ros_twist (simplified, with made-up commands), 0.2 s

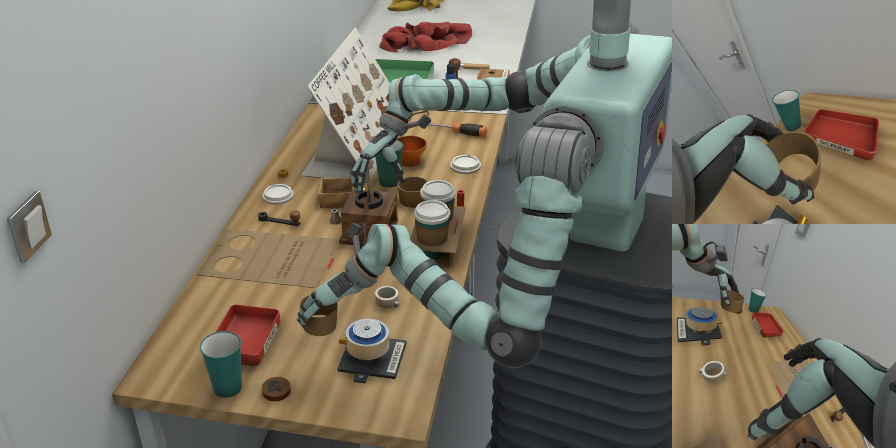R 462 -8 205, -23 21 -95, 67 74 0, 81, tips 13 -11 103, 18 89 104, 4 89 105. L 422 344 123, 46 -18 -87, -35 -94 1, 66, tips 13 0 105, 18 -80 106, 3 -79 105. Base. Camera -322 1490 1182, 44 -72 -54, -87 -48 -6

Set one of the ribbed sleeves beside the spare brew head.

right_twist: {linear: {x: 0.000, y: 0.000, z: 0.000}, angular: {x: 0.00, y: 0.00, z: 0.00}}
right_gripper: {position: 0.081}
right_thumb: {thumb_x: 0.000, thumb_y: 0.000, thumb_z: 0.000}
right_index: {index_x: 0.000, index_y: 0.000, index_z: 0.000}
right_middle: {middle_x: 0.000, middle_y: 0.000, middle_z: 0.000}
left_twist: {linear: {x: -0.084, y: 0.190, z: -0.064}, angular: {x: 0.00, y: 0.00, z: 0.29}}
left_gripper: {position: 0.051}
left_thumb: {thumb_x: 0.000, thumb_y: 0.000, thumb_z: 0.000}
left_index: {index_x: 0.001, index_y: -0.008, index_z: -0.002}
left_middle: {middle_x: 0.000, middle_y: 0.000, middle_z: 0.000}
cmd_vel: {linear: {x: 0.000, y: 0.000}, angular: {z: 0.00}}
